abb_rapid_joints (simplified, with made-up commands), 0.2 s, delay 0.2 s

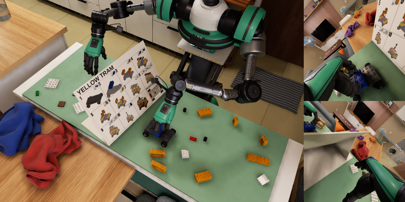R joints 30 68 -2 116 70 -81 12, 496 -342 184, 0 0 -100, 97 24 0, 96, tips 15 -12 123, 21 106 124, 4 106 125, -13 107 122, -28 104 102. L joints 62 24 -54 98 27 -87 52, 584 50 85, 1 0 -100, -100 1 -1, 33, tips 15 -23 125, 24 -70 125, 6 -71 125, -10 -40 67, -21 -39 59. Torso joints 217. Base. Camera 1113 334 1017, -53 -33 -78, -53 85 0
T_ROB_R: MoveAbsJ [29.7,67.7,-2.0,115.6,70.0,-80.7,12.2], v10, fine, tool0;
T_ROB_R: g_MoveTo 96.0;
T_ROB_R: Set_thumb [15.0,-12.1,123.1];
T_ROB_R: Set_index [21.1,105.7,124.2];
T_ROB_R: Set_middle [4.0,106.4,125.3];
T_ROB_R: Set_ring [-12.5,106.7,121.6];
T_ROB_R: Set_little [-28.2,104.4,102.2];
T_ROB_L: MoveAbsJ [62.4,23.9,-54.4,97.5,27.1,-87.3,51.6], v10, fine, tool0;
T_ROB_L: g_MoveTo 32.5;
T_ROB_L: Set_thumb [15.0,-22.9,124.6];
T_ROB_L: Set_index [23.6,-70.2,125.2];
T_ROB_L: Set_middle [6.2,-70.6,125.2];
T_ROB_L: Set_ring [-9.7,-40.1,66.5];
T_ROB_L: Set_little [-21.1,-39.0,59.3];
Set_torso [217.4];
Set_base [0.0,0.0,0.0];

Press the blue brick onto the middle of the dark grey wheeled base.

T_ROB_R: MoveAbsJ [30.8,67.3,-3.0,115.0,69.8,-80.8,12.1], v30, fine, tool0;
T_ROB_R: Set_thumb [14.9,-12.0,123.1];
T_ROB_R: Set_index [21.1,105.6,124.2];
T_ROB_R: Set_ring [-12.6,106.7,121.6];
T_ROB_R: Set_little [-28.2,104.3,102.2];
T_ROB_L: MoveAbsJ [60.2,24.8,-56.0,98.5,23.2,-84.0,53.3], v60, fine, tool0;
T_ROB_L: g_MoveTo 32.8;
T_ROB_L: Set_thumb [15.1,-23.0,124.6];
T_ROB_L: Set_index [23.8,-70.3,125.5];
T_ROB_L: Set_middle [6.2,-70.2,125.5];
T_ROB_L: Set_ring [-9.8,-39.4,66.0];
T_ROB_L: Set_little [-20.9,-39.0,59.3];
Set_base [0.0,0.1,0.0];
